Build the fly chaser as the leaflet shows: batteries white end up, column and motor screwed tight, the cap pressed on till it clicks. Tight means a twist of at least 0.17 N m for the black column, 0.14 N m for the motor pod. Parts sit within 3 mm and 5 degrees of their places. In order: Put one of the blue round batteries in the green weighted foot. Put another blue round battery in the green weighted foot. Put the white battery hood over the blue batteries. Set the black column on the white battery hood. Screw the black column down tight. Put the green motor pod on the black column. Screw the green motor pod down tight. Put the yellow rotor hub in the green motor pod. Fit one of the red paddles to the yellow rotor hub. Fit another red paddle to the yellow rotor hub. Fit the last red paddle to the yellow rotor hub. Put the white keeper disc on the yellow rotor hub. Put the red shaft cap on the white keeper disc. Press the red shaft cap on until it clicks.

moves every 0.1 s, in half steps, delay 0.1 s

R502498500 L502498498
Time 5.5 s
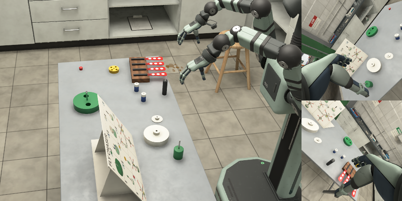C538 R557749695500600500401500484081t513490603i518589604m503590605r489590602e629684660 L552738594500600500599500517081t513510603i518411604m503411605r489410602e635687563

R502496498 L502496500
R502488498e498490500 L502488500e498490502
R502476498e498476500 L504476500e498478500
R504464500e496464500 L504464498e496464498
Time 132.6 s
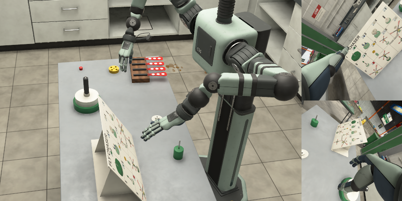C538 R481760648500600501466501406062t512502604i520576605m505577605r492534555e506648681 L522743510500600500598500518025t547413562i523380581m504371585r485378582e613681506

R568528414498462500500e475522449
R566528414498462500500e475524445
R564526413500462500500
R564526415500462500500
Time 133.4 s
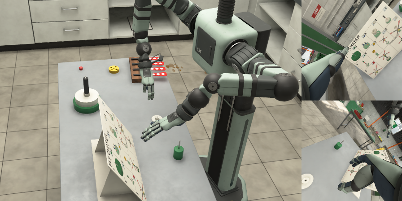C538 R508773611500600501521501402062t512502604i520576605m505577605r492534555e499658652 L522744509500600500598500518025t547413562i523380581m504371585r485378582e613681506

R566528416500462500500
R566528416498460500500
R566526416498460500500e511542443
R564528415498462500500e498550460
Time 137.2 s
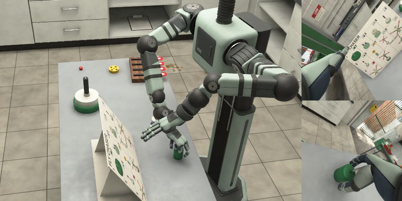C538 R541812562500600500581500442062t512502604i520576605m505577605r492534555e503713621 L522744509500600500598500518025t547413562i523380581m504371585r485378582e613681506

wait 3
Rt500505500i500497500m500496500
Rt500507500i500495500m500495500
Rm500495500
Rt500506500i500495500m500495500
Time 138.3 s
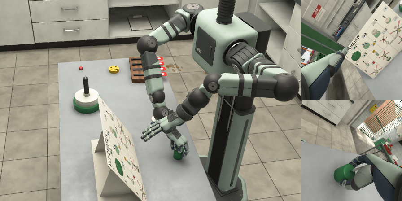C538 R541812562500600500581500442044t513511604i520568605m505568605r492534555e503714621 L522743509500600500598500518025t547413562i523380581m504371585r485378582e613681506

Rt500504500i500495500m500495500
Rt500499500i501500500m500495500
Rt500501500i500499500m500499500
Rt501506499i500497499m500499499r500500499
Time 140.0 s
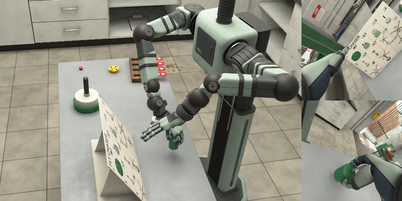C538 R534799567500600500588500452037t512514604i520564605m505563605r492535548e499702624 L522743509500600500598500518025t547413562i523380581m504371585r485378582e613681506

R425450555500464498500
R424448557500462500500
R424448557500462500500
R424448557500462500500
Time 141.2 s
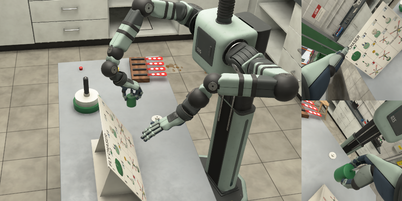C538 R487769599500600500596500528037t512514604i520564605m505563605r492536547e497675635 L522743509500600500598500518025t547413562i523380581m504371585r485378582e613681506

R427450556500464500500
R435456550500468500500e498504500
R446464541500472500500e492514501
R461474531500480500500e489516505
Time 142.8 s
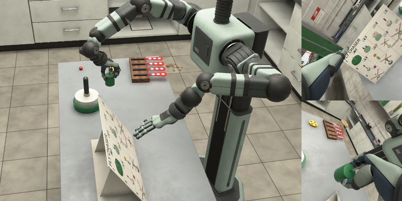C538 R459754619499600500582501558037t512514604i520564605m505563605r492536547e492675638 L512743512499600500599501514025t547413562i523380581m504371585r485378582e604681506

B546478457
B546478457
B543479459
B537482464
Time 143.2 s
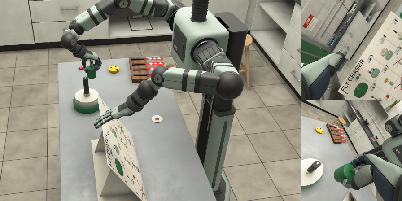C538 R436756636500600500588500547037t512514604i520564605m505563605r492536547e474675650 L475744524501600500600499502025t547413562i523380581m504371585r485378582e570681506

B529487473
B518492483
hold
hold
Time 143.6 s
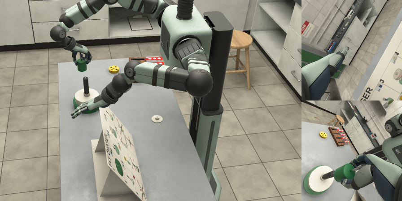C538 R425755648500600500591500541037t512514604i520564605m505563605r492536547e463673660 L456744533500600500600500495025t547413562i523380581m504371585r485378582e546682508

hold
hold
hold
hold
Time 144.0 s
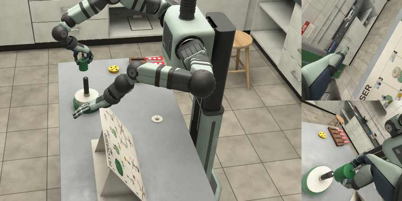C538 R427754647499600500591500541037t512514604i520564605m505563605r492536547e463674660 L459743532500600500600500495025t547413562i523380581m504371585r485378582e546682508

hold
hold
hold
hold
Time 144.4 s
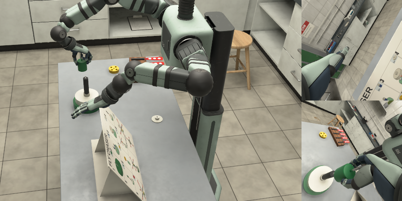C538 R426755647500600500591500541037t512514604i520564605m505563605r492536547e462674661 L457744532500600500600500495025t547413562i523380581m504371585r485378582e546681508

L503500514500502500500
R501502506 L499504530500504500500
R501502508 L499510554500506500500
R503502508500502500500 L503514575500510500500
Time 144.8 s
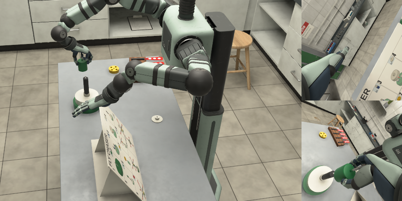C538 R426755647500600500591500541037t512514604i520564605m505563605r492536547e462674660 L458744536500600500600500493025t547413562i523380581m504371585r485378582e545681508

R505504509e491514509 L503518595500512500500
R505506511e491514507 L502520607500514500500
R503510510e494512503 L502524615500516500500
R503512506e496512500 L502524615500516500500
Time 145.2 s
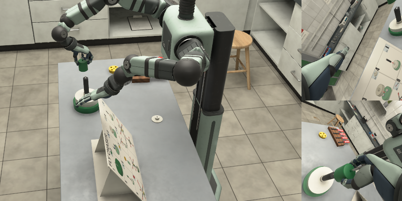C538 R427756649500600500592500540037t512514604i520564605m505563605r492536547e462675661 L458748555500600500599500484025t547413562i523380581m504371585r485378582e535674512

R504516504e496514500 L504522613500516500500
R504518504500502500500e494516499 L504522613500516502500
R504518504e494516499 L504526611500516502500
R502514502 L502532609500514500500
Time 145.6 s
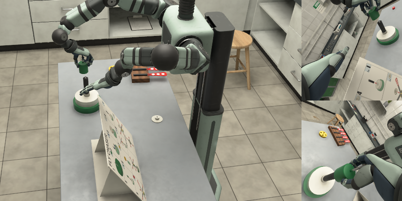C538 R427760649500600500592500540037t512514604i520564605m505563605r492536547e461677661 L458754578500600499596500473025t547413562i523380581m504371585r485378582e517667522

R502510502 L503540603500516500500
R502506502 L501546597502516500500
L504554591502516500500e422540565
L504562585500514500500
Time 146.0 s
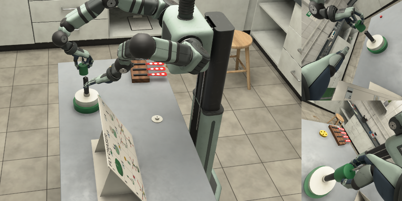C538 R426762650500600500592500539037t512514604i520564605m505563605r492536547e461679660 L457761597500600499593499464025t547413562i523380581m504371585r485378582e499667538

L503572579500514500500
R504498500 L501580572502516502500
L502586568502516502500
L502588564500514500500
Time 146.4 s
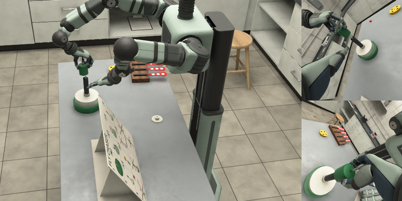C538 R427762650500600500592500539037t512514604i520564605m505563605r492536547e461679660 L457779615500600500588500452025t547413562i523380581m504371585r485378582e484679552

L502586560500514500500e470582547
L501580556500512500500e478584540
L496570548502510502500e484568541
L492558539502508502500e489554535
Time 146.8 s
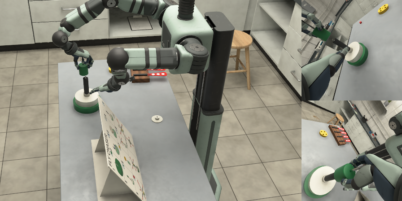C538 R427762650500600500592500539037t512514604i520564605m505563605r492536547e461679660 L457796628501600499583499444025t547413562i523380581m504371585r485378582e477696562

L489546527
L488536519500502500500
L489530511
L493524507
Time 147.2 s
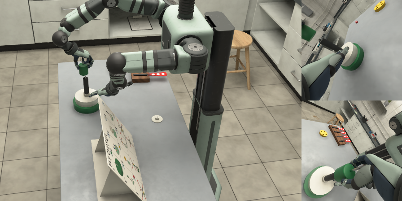C538 R427762650500600500592500539037t512514604i520564605m505563605r492536547e461679660 L454806633500600500581500442025t547413562i523380581m504371585r485378582e476705569

L498522502
L502520500
L502516500m500501501
L502512498m500501502
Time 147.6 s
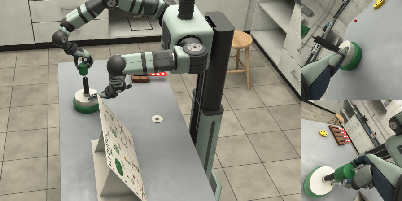C538 R427762649500600500592500539037t512514604i520564605m505563605r492536547e461679660 L454810634500600500581500442026t547413562i523380581m503370583r485378582e476709571

L502510498m500503504
hold
Lm501504505r500501501
hold
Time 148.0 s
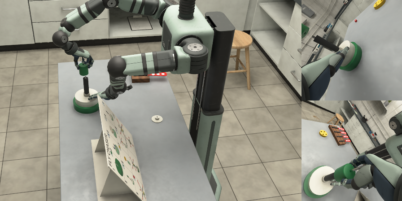C538 R427762649500600500592500539037t512514604i520564605m505563605r492536547e461679660 L454811634498600501581502442027t547413562i523379581m503368582r485378581e476711571

Lm501504506r500501502
Li500501501m500505506
Lm500505507
Li500501502m500507508r499501501
hold
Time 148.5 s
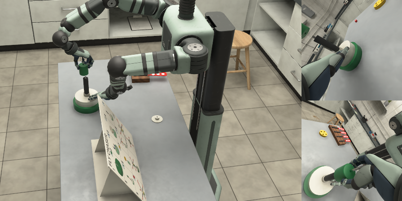C538 R427762649500600500592500539037t512514604i520564605m505563605r492536547e461679660 L453811634498600501581503442026t547413562i523379581m504368582r485378582e476711571

Lr499501501
R502500500 L502508498i499502502m501507508
R504504500t502512498i500494499m499495499 L502512498i499503503
R506508501502500502500 L502516498m501507508
R508512501 L504520496i500501500m501508508r500500499
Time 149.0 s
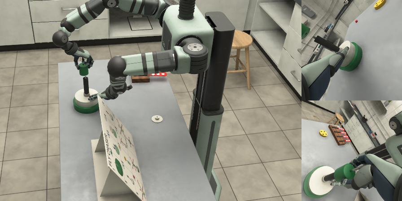C538 R427763649500600500592500539037t512514604i520564605m505563605r492536547e461679660 L453811634497600502581503442026t547413562i522380582m504369584r485379583e476711571

R506514501504500502500 L504520496i500500499r500500499
R504516502 L502522496r500500499
R504514502 Li500501502m500509509r500500499
R502512502 Li500501502m500509509r499501499
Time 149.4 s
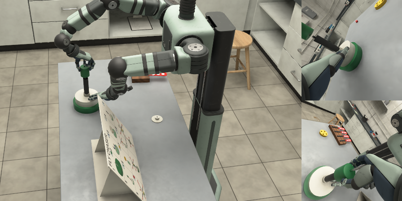C538 R428765649498600502592501539037t513514604i520565605m505563605r492536547e461680658 L453812634495600503582505442026t547413562i523379580m504369582r485378582e476712571

R500510502 Lr499502500
R498510502 Lm500511512r499501498
R500508502 Li499502502m500512513r499500498
R500506502 Lm500513514r499500497
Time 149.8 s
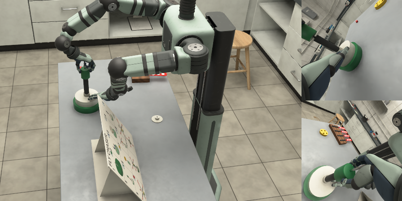C538 R428768649498600502592501539037t513514604i520565605m505563605r492536547e461682657 L453812634495600503581506442027t547413562i523379580m504369582r485378580e476712571

L504516498m500512513r500501500
Li499502503m500513514r500501502
Li499503503m500512513r501500503
Lr500498500
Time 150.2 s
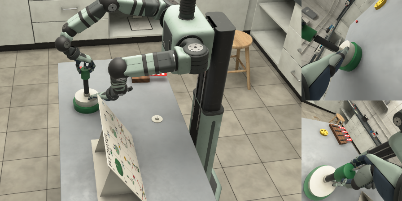C538 R428768649498600502592501540037t513514604i520564605m504562605r492536547e461682657 L453812634495600503581506442027t547413562i522378580m504368582r485378579e476712571

Lm500514514r501501503
Rt500511498m500496499 Li500503504m500514515r500501502
Li500502503m500515515r501503503
Li500503504r500501502
R500502502500502500500 Lm501515515r500502502
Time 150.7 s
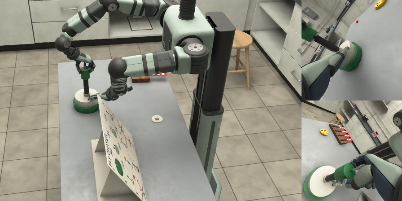C538 R428768649498600502592501539037t513514604i520564605m504562605r492536547e461682657 L453812635495600503582506442027t547413562i522379581m503369583r485377581e476712571

R500502502500518500500 Lm501516515r500502503
R498502504500542500500 Lm501517516r501502502
R497502506500572500500 L504518496
R495502506500596500500 Lm500517516r500501501
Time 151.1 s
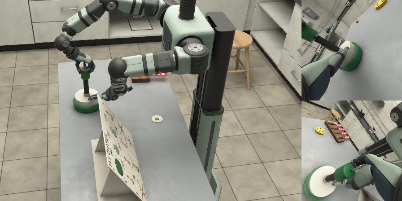C538 R428768649498600503596501526037t512514604i521564605m504562605r492536547e459682661 L453812635495600503582506442026t547413562i523380582m504369584r485378582e476712571

R495502508500608500500 Lm500518516r500502502
R497500510500612500500
R499500510500612500500
R499500510500612498500t505511499 Lm500518516
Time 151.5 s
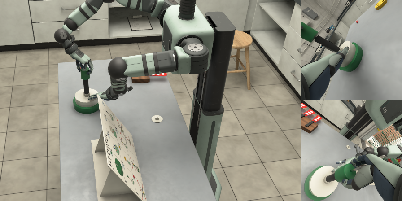C538 R428768650500600503590501456037t510515604i521565605m504563605r492536547e457679680 L453812635495600503582506442025t547413562i523380582m504370584r485378582e476712571

R501500510500612498500e523472599 Lm500518516
R503500510500612500500e531472595 Li499502501m500519516
R505500511500610500500 Li499501501
R507500511500610498500 Lm500519517
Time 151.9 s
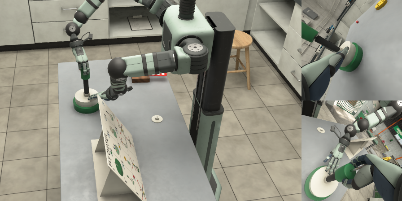C538 R427768650502600501531501405037t510516604i521565605m504564605r492536547e461673700 L453812635494600503581507442025t547413562i523380582m504370584r485379582e476712571

R509500509500610498500t505508499i499491499m501492498
R511500507502612498500 Lm499519517
R513502507502612498500 Li499501501r500501501
R514502505502610498500
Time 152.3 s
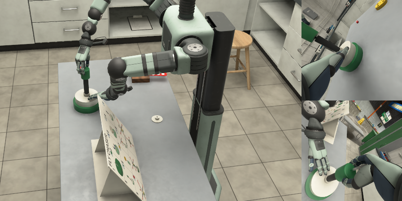C538 R428768651503600499454500411037t511517604i521567605m505565605r492536547e467668711 L453812635494600503581507442025t547413562i522380582m504370585r485379582e476712571

R516502503502602498500e490482451 Lm499520517
R516502499502590498500e483484426 Li499500500
R516502499502584498500e483482396
R514502497502584498500e488486372 Lm499521517
